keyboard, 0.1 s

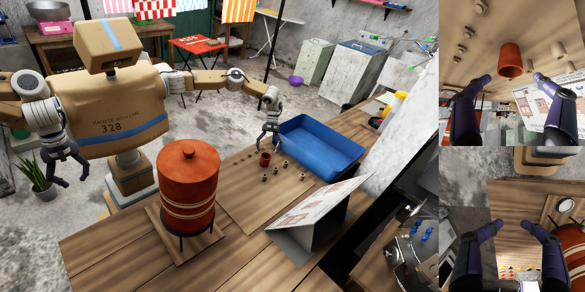R -410 601 488, 7 99 -10, 78 1 62, 30, tips 0 -23 146, 0 23 146. L 329 805 933, -6 81 -59, 99 0 -11, 75, tips 0 46 146, 0 -45 147. Base. Camera 907, 6 65 76, 100 -9 0

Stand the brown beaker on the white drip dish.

-
